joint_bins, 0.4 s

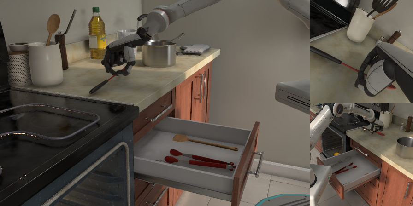R joints -63 50 64 -13 23 15, 442 779 941, -1 21 -98, 64 76 15, 0, tips 27 56 153, 26 77 157, 9 64 89, -14 61 80, -31 59 72. Torso joints 515. Camera -831 1101 1271, 88 -34 -32, -36 -93 0

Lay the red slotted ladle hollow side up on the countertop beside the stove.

133 117 159 76 85 193 0 128 128 128 128 128 128 128 128 128 128 128 128 128 128 128 128
